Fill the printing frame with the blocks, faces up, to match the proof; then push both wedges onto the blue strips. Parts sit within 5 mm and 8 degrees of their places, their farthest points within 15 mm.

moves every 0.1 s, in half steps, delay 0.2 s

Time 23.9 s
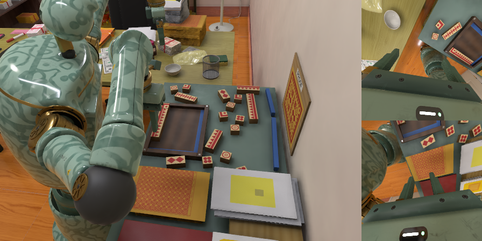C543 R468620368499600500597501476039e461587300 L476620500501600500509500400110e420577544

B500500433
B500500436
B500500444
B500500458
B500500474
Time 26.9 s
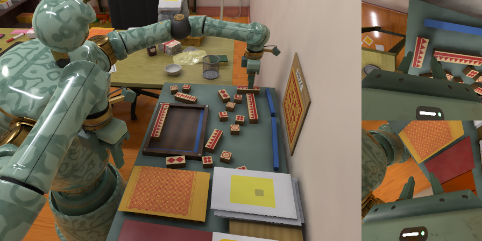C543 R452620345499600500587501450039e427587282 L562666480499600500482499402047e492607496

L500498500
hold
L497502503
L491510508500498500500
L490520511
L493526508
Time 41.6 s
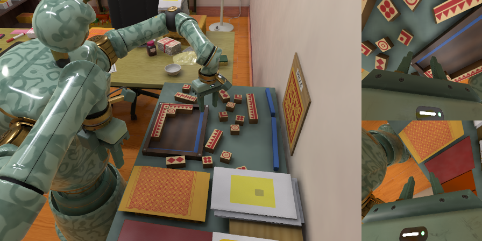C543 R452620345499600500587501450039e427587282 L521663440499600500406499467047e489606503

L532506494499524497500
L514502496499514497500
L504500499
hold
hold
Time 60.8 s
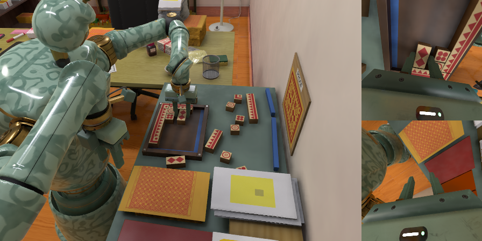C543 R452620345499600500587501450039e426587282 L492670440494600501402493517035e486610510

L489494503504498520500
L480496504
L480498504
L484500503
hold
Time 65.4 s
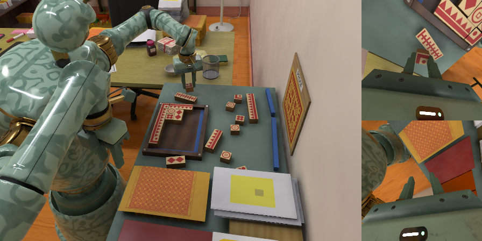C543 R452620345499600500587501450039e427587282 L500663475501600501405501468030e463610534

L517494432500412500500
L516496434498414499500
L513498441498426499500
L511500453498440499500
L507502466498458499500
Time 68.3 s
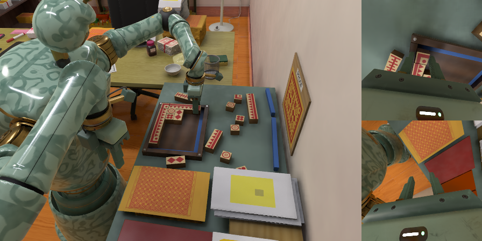C543 R452620345499600500587501450039e427587282 L506670450500600500483500401039e480606517

L563478508501514498508
L599484512500524500500
L620490515500528500500
L613498515501526498500
L591502512501520498500
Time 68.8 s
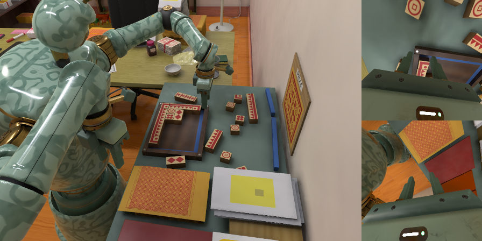C543 R452620345499600500587501450039e427587282 L521664452500600500471500404047e484606512

L564504509501514496500
L540504505501510496500
L520502503
hold
hold
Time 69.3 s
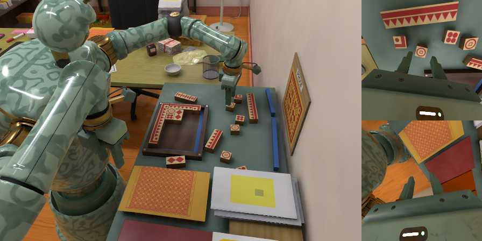C543 R452620345499600500587501450039e427587282 L540665455500600500457500409047e488609505

hold
L498518499500500500500
L496534501
L496536501
L497524501
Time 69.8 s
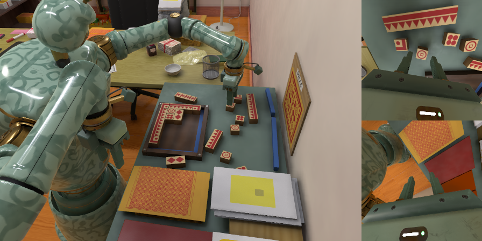C543 R452620345499600500587501450039e427587282 L540668455500600500457500410047e488611505

L498512499
hold
hold
L500498500500502500460
L500500500500502500460
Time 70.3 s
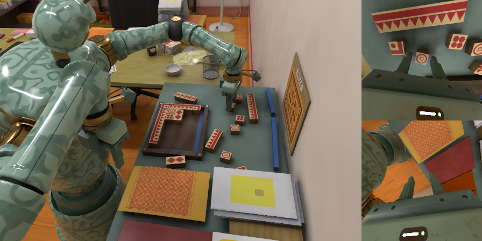C543 R452620345499600500587501450039e427587282 L540673455501600500457501410047e488612505

L500500500500500500460
L497500501
hold
L498500499500500500490
L500500500500500500490
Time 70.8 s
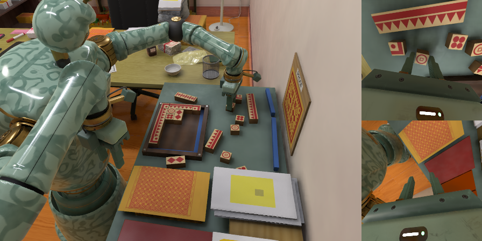C543 R452620345499600500587501450039e427587282 L540673455500600500457501410030e488612505

L500500500500500500490
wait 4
L497488501
L492476499
L469470492500494500500
L442470483499488502500e488470517
L414466473499484502500
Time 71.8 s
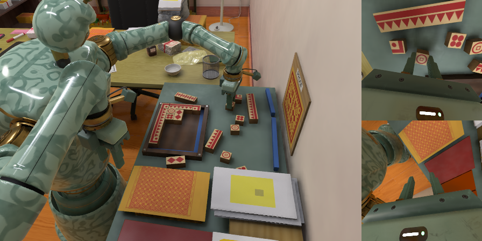C543 R452620345499600500587501450039e427587282 L539670455501600500457501410030e488610507

L393462466499480502500
L381472464499478502500
L381484464501478503500
L394492469501482503500
L414496473499486502500
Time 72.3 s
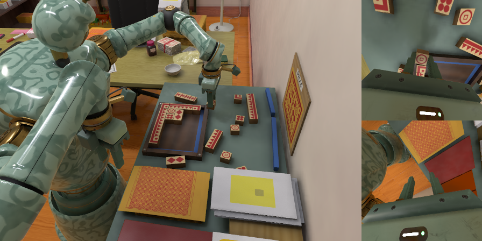C543 R452620345499600500587501450039e426587281 L514662446501600500473501404030e484601512

L439500482499490502500
L462502487499492502500
L481502494
hold
hold
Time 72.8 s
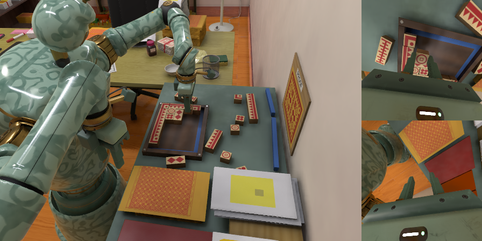C543 R452620345499600500587501450039e426587282 L497662441501600501483501401030e484599511

hold
L501512498
L503528497
L503534497498500499500
L500532500
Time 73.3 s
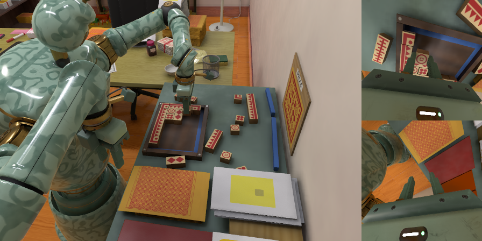C543 R452620345499600500587501450039e426587282 L497665440500600501484501401030e484600510

L496522501
L494512500
L496504501
L496502501500500500510
L497500501500500500505
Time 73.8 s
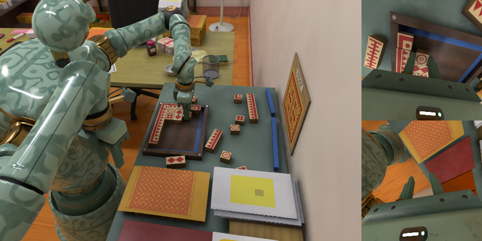C543 R452620345499600500587501450039e426587282 L497670440501600500484500401030e485604510

L498500499
hold
L498498499503500499500
L497496501515500499500
L497492501527500496500
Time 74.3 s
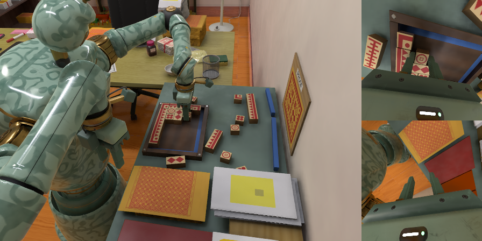C543 R452620345499600500587501450039e426587282 L496671440501600500484501401035e485604510

L499492502534500494500
L501492504534500492500
L503494511521500494500
L502496518507500498500
L500498519
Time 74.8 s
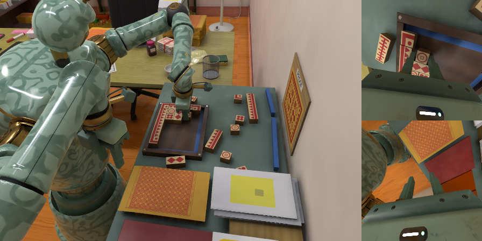C543 R452620345499600500587501450039e426587282 L496669441505597525484525405035e490595496

L501498511
L501500504
hold
hold
hold
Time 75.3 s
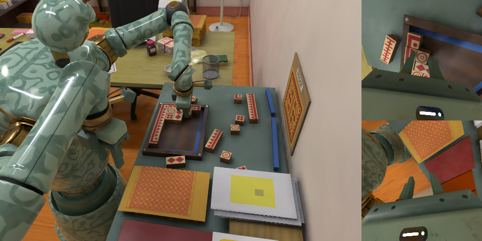C543 R452620345499600500587501450039e426587281 L497669444505597525484526405035e489595499

L499486496496500501500
L503476492491500501500
L520476490487502502500
L546480490480504504508
L575484483477506505500
L596486477477508505500
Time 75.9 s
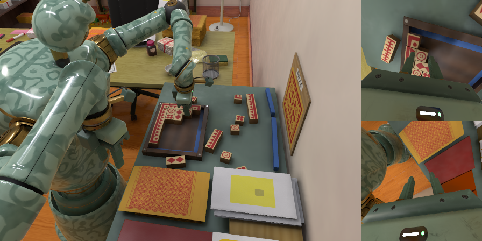C543 R452620345499600500587501450039e426587281 L500665442504598518483518403037e487596503

L606490474480510502500
L607494477485508501500
L606500479492508499500
L604506478496510499500
L590510482499508497500
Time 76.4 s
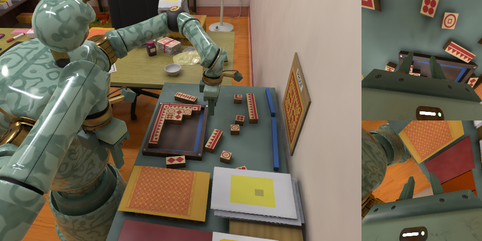C543 R452620345499600500587501450039e426587282 L526662437500600500476500403043e491603498

L572510486501506496500
L549506491501504496500
L530504493
L514502496
hold
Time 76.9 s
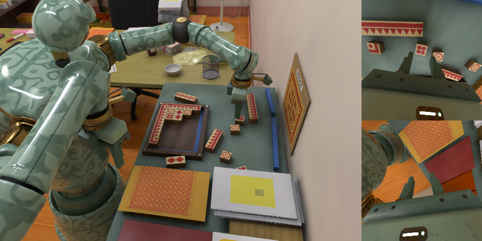C543 R452620345499600500587501450039e426587282 L545665434500600500470500405043e495607486

L500500500
hold
L500502500
L497518503
L496532507499498502500
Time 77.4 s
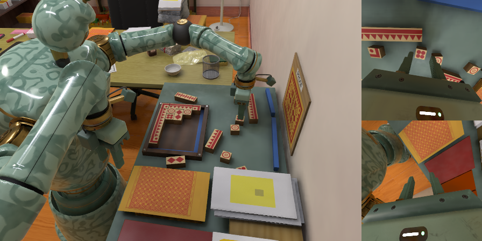C543 R452620345499600500587501450039e426587282 L546666434501600500470500405043e496607485

L496534505
L499526502
L498514499
hold
hold
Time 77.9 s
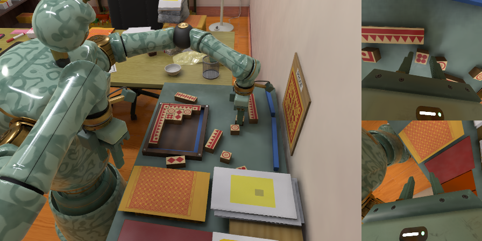C543 R452620345499600500587501450039e426587281 L546673434500600500471500404043e496611486

L497500501500500500460
L497500501500500500460
L500500500500500500470
L500500500
hold
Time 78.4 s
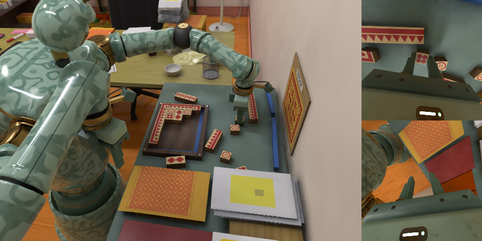C543 R452620345499600500587501450039e426587282 L546673434500600500471500404030e496611486

hold
L499490502
L496478501
L477470501500498500500
L452468499500496500500
L424466500500494500500
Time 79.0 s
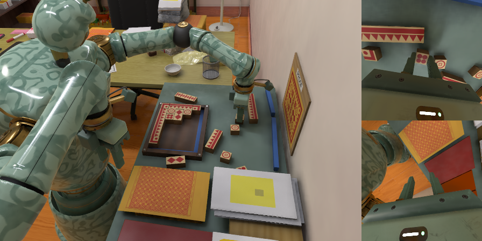C543 R452620345499600500587501450039e426587282 L544669434500600500472500404030e495609487

L403466499499494502500
L391476499499492502500
L387486498501492503500
L387490498501492503500
L391492499501492504500
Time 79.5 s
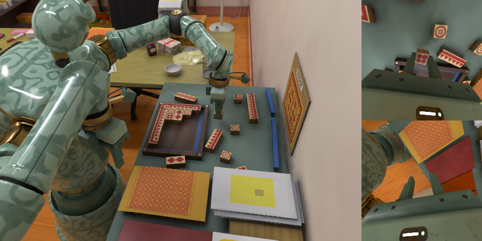C543 R452620345499600500587501450039e426587281 L520662434501600500477500403030e490602499

L405496500499492504500
L422498499499494502500
L445500501
L464500501501498503500
hold
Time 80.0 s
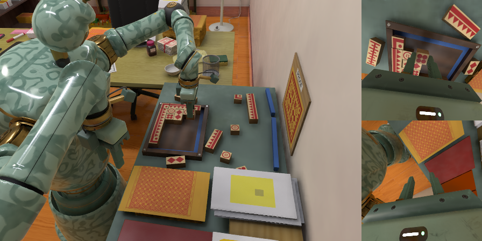C543 R452620345499600500587501450039e426587282 L498661433501600500483500402030e487597504

L494500498
hold
hold
L501514498499500497500
L503530497
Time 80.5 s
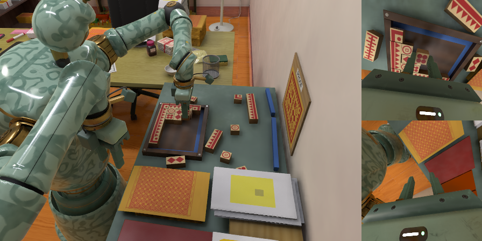C543 R452620345499600500587501450039e426587282 L496662433499600500483500401030e487597504

L501536496
L501530498
L496522501
L494512500
L494506500
